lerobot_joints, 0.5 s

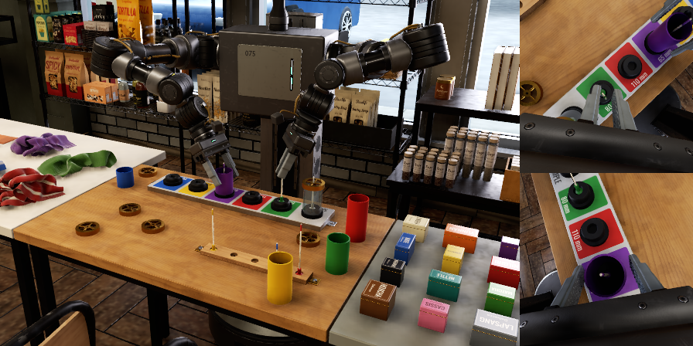R joints 97 24 -109 120 -39 -13 105, 462 -2 71, 15 56 -82, 97 -26 0, 66. L joints 114 41 -116 127 -48 -2 115, 478 170 121, 21 -36 -91, -86 -50 0, 18. Torso joints 656. Base. Camera 1736 604 669, -86 -34 -38, -37 93 1
{"right_j1.pos": 96.9, "right_j2.pos": 23.5, "right_j3.pos": -108.6, "right_j4.pos": 119.5, "right_j5.pos": -39.3, "right_j6.pos": -12.9, "right_j7.pos": 105.1, "right_grip.pos": 60, "left_j1.pos": 113.8, "left_j2.pos": 41.0, "left_j3.pos": -116.5, "left_j4.pos": 127.1, "left_j5.pos": -48.4, "left_j6.pos": -2.3, "left_j7.pos": 114.6, "left_grip.pos": 17, "t1.pos": 655.9, "forward.pos": 0.0, "left.pos": 0.0, "turn_left.pos": 0.0}

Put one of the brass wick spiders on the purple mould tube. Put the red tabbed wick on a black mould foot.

{"right_j1.pos": 101.9, "right_j2.pos": 23.9, "right_j3.pos": -105.9, "right_j4.pos": 121.2, "right_j5.pos": -42.4, "right_j6.pos": -8.9, "right_j7.pos": 109.9, "right_grip.pos": 60, "left_j1.pos": 117.5, "left_j2.pos": 41.5, "left_j3.pos": -116.5, "left_j4.pos": 123.6, "left_j5.pos": -49.3, "left_j6.pos": 2.7, "left_j7.pos": 114.9, "left_grip.pos": 17, "t1.pos": 657.9, "forward.pos": -0.1, "left.pos": 0.0, "turn_left.pos": 0.0}
